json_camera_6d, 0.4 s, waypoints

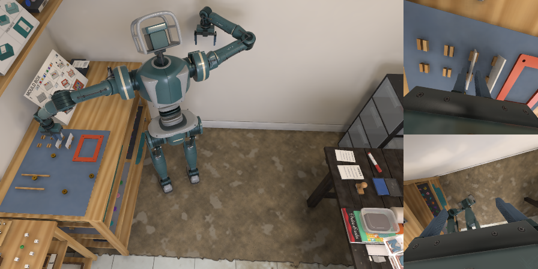R 23 -602 1813, -1 58 81, 100 5 -3, 110. L -861 22 1649, 0 60 80, 100 4 -3, 20. Base. Camera 1402, 0 -59 -81
{"right": {"position": [0.023, -0.602, 1.813], "rotation": [0.054, -0.813, 0.580, 0.998, 0.049, -0.025], "gripper": 0.110}, "left": {"position": [-0.861, 0.022, 1.649], "rotation": [0.053, -0.801, 0.597, 0.999, 0.045, -0.029], "gripper": 0.020}, "base": [0.000, 0.000, 0.000]}

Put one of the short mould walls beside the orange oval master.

{"right": {"position": [0.023, -0.602, 1.813], "rotation": [0.054, -0.813, 0.580, 0.998, 0.049, -0.025], "gripper": 0.110}, "left": {"position": [-0.861, 0.030, 1.659], "rotation": [0.053, -0.801, 0.596, 0.999, 0.045, -0.028], "gripper": 0.020}, "base": [0.000, 0.000, 0.000]}
